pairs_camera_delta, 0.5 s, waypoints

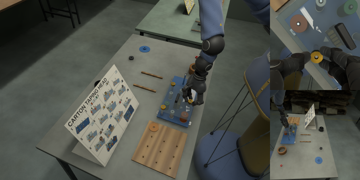R 313 59 1050, 0 69 73, -46 -65 61, 16, tips 0 -20 176, 15 19 178, -15 19 178. Base. Camera 903, 0 -69 -73

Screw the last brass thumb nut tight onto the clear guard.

position x=-3 y=+1 z=-1 rotation rx=-0.2 ry=+37.2 rz=+39.5 grip=-15 thumb thumb_x=+0 thumb_y=+12 thumb_z=-5 index index_x=+0 index_y=-11 index_z=-4 middle middle_x=+0 middle_y=-12 middle_z=-4 | base forward=+0 left=+0 turn_left=+0.0
